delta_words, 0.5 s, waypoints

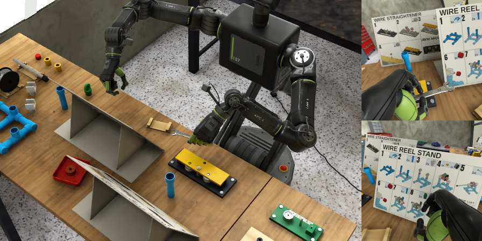R -257 1351 1411, 39 85 -34, -63 -1 -78, 8, tips 18 31 107, 18 63 108, 7 44 74, -10 40 66, -22 39 59. L 15 1408 1219, -46 87 20, 47 5 88, 2, tips 18 -33 107, 19 -57 109, 7 -44 64, -10 -42 58, -22 -41 52. Base. Camera 1497, -1 73 68, 100 2 0

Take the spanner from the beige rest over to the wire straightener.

R right 0 close 1t499501499i501499500m500500500l500499499 L right 67 down 6 near 104 cw 5 close 2t500498498i501505497m500500500r500500500l501500500 B500500500
